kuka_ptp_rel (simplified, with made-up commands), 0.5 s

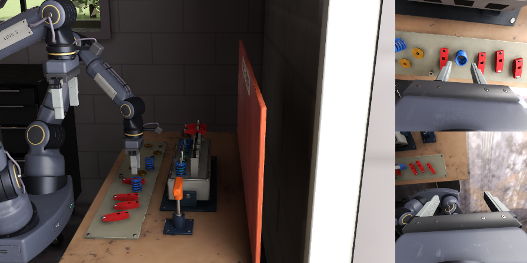R joints -114 15 -117 71 -8 114 -7, 309 -276 437, 0 0 -100, 0 -100 0, 110. L joints -13 20 -1 115 -25 52 28, 389 168 89, 0 0 -100, -1 -100 0, 47. Torso joints 587. Base. Camera 672 -1368 738, -4 95 -32, 100 4 -1

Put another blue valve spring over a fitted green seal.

R: PTP_REL {A1 0.06, A2 -0.05, A3 0.12, A4 -0.04, A5 -0.04, A6 0.01, A7 0.04}
L: PTP_REL {A1 0.24, A2 1.19, A3 -0.39, A4 0.81, A5 -0.62, A6 -2.03, A7 0.48}
